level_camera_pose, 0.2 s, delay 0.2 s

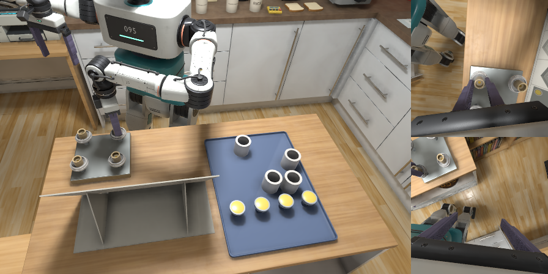R -529 604 916, 0 100 0, -93 0 35, 128. L -293 743 683, 0 100 0, 41 0 -91, 35. Base. Camera 837, 3 75 66, 100 -5 0
R368651479500600500407500535128 L427686421500600500541500409035 B500500500

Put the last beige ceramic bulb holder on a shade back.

L427686421500600500596500471035
